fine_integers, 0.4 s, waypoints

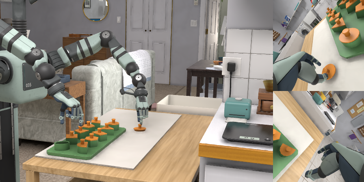R 531 -258 919, 0 0 -100, 99 15 0, 42, tips 12 2 105, 12 76 106, 6 36 62, -8 34 55. L 555 242 816, 0 0 -100, -64 77 0, 18, tips 13 -18 104, 12 -60 105, 6 -37 62, -8 -34 55. Base. Camera 1400 -1431 1305, -45 87 -18, 89 46 2
53073,-25822,91863,-20479,-23808,41,4177,1230,172,10467,1237,7588,10582,553,3629,6236,-824,3385,5505,55499,24150,81552,10730,-29468,39,1789,1271,-1807,10443,1249,-6048,10534,569,-3665,6193,-843,-3392,5519,0,0,0

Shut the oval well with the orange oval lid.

53104,-25825,91839,-20481,-23808,55,4167,1226,184,10469,1241,7608,10581,554,3630,6248,-799,3364,5488,55411,24154,81198,10710,-29469,39,1819,1255,-1800,10442,1223,-6034,10510,567,-3672,6210,-844,-3424,5507,-7,23,2
